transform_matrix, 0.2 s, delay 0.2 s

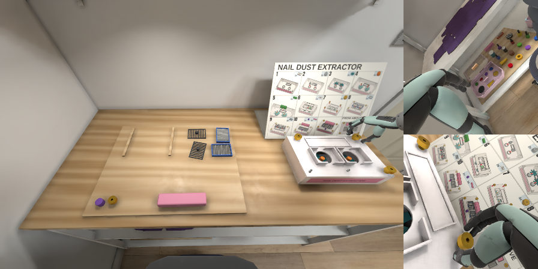R 544 -584 880, 0 0 -100, 89 47 0, 33, tips 13 16 104, 20 62 106, 5 62 105. L 70 331 469, 0 0 -100, -100 0 0, 81, tips 13 10 103, 18 -89 104, 3 -89 105. Base. Head 0 38. Camera 173 -1 1311, 66 0 -75, 0 -100 0
right matrix: -0.465 0.885 0.001 0.544 0.885 0.465 0.003 -0.584 0.002 0.002 -1.000 0.880; gripper: 0.033; thumb: 0.013 0.016 0.104; index: 0.020 0.062 0.106; middle: 0.005 0.062 0.105
left matrix: -0.001 -1.000 -0.003 0.070 -1.000 0.001 0.003 0.331 -0.003 0.003 -1.000 0.469; gripper: 0.081; thumb: 0.013 0.010 0.103; index: 0.018 -0.089 0.104; middle: 0.003 -0.089 0.105
base: 0.000 0.000 0.000
head: 0.000 0.662

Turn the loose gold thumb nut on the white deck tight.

right matrix: -0.466 0.885 0.000 0.544 0.885 0.466 0.005 -0.584 0.004 0.002 -1.000 0.880; gripper: 0.023; thumb: 0.013 0.021 0.104; index: 0.020 0.056 0.105; middle: 0.005 0.057 0.105
left matrix: 0.000 -1.000 -0.003 0.070 -1.000 0.000 0.003 0.331 -0.003 0.003 -1.000 0.469
